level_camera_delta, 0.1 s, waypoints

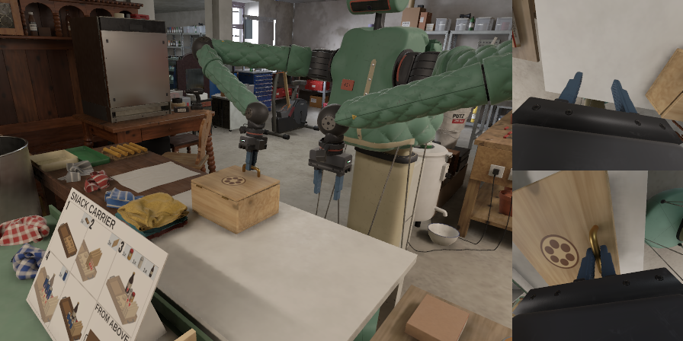R -13 448 1254, -10 99 -11, 67 15 72, 12. L 212 393 898, 0 100 0, -74 0 67, 54. Camera 616, 1 35 94, 100 -2 0

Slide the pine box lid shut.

R501504501501500499497 L500500500501500500500
